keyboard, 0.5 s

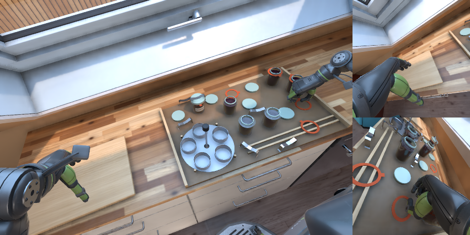R 458 688 581, 1 100 0, -100 1 4, 7, tips 18 31 107, 18 63 108, 6 43 74, -9 40 66, -22 39 59. L -319 414 171, 0 100 0, 53 0 -85, 96, tips 15 12 123, 21 -106 124, 4 -106 125, -13 -107 122, -28 -104 102. Base. Camera 720, -12 77 63, 99 16 0

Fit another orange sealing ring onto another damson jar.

R> d2 f11 w1
